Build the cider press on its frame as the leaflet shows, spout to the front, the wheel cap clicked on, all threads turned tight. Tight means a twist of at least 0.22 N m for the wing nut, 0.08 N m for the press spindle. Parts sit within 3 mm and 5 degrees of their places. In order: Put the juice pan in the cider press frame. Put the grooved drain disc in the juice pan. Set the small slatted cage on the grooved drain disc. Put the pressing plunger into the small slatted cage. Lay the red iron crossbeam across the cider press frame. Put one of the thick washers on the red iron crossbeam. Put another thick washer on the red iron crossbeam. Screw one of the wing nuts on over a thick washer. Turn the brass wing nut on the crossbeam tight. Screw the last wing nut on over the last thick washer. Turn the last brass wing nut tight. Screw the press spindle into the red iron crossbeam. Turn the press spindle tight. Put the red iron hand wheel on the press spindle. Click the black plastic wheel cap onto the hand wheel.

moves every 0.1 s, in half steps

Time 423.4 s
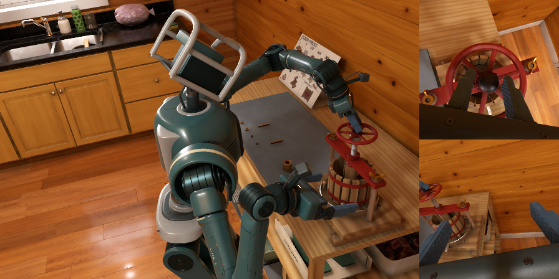C534 R557655413587531538540500408110e496711381 L602675503549586486474499403038e550640581

hold
hold
hold
L500482500
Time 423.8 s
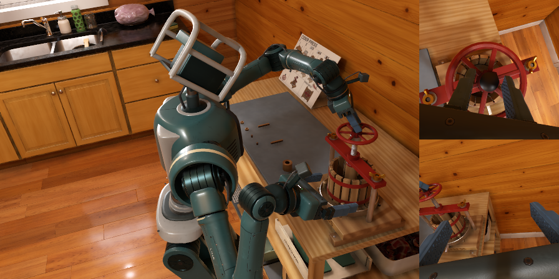C534 R557655413587531538540500408110e496711381 L602675503549586486474499403038e550640581

L498464499500500500522
L489454502
L474458506
L450460512
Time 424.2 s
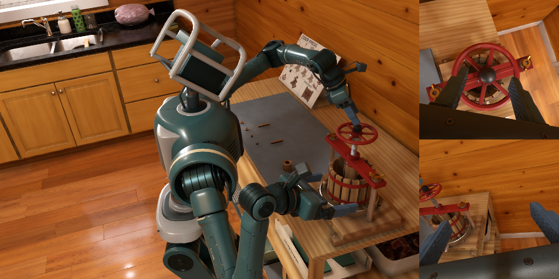C534 R557655413587531538540500408110e496711381 L600667504549586486474500403057e548636581

L429464519
L415466524
L413466525
L422474522
